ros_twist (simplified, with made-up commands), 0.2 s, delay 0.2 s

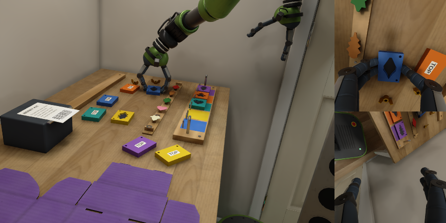R 231 -226 207, 41 0 -91, 91 0 41, 126, tips 0 -75 146, 12 74 147, -12 74 147. L 534 38 17, 0 0 -100, 82 57 0, 45, tips 0 30 145, 12 -32 146, -12 -32 146. Base. Camera -105 880 373, 52 -76 -39, -80 -59 9

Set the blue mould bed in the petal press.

right_twist: {linear: {x: 0.002, y: -0.001, z: -0.001}, angular: {x: 0.00, y: 0.00, z: 0.00}}
right_gripper: {position: 0.126}
right_thumb: {thumb_x: 0.000, thumb_y: 0.000, thumb_z: 0.000}
right_index: {index_x: 0.000, index_y: 0.000, index_z: 0.000}
right_middle: {middle_x: 0.000, middle_y: 0.000, middle_z: 0.000}
left_twist: {linear: {x: -0.138, y: 0.086, z: 0.142}, angular: {x: 0.00, y: 0.00, z: -0.11}}
left_gripper: {position: 0.030}
left_thumb: {thumb_x: 0.000, thumb_y: 0.000, thumb_z: 0.000}
left_index: {index_x: 0.000, index_y: 0.000, index_z: 0.000}
left_middle: {middle_x: 0.000, middle_y: 0.000, middle_z: 0.000}
cmd_vel: {linear: {x: 0.000, y: 0.000}, angular: {z: 0.00}}
